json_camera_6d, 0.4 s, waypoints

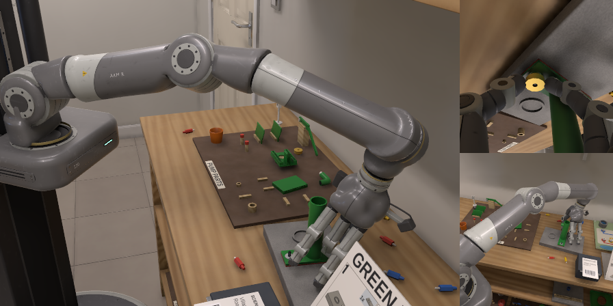R 220 186 982, -22 76 61, -68 33 -66, 22, tips 0 -26 175, 30 111 168, 0 20 176, -30 112 167. Camera 675, 0 -89 -46
{"arm": {"position": [0.220, 0.186, 0.982], "rotation": [0.701, 0.555, -0.447, -0.679, 0.329, -0.657], "gripper": 0.022, "thumb": [0.000, -0.026, 0.175], "index": [0.030, 0.111, 0.168], "middle": [0.000, 0.020, 0.176], "ring": [-0.030, 0.112, 0.167]}}

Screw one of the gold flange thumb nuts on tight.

{"arm": {"position": [0.221, 0.186, 0.982], "rotation": [0.873, 0.439, -0.214, -0.409, 0.417, -0.812], "gripper": 0.022, "thumb": [0.000, -0.025, 0.174], "index": [0.030, 0.110, 0.168], "middle": [0.000, 0.019, 0.176], "ring": [-0.030, 0.112, 0.167]}}
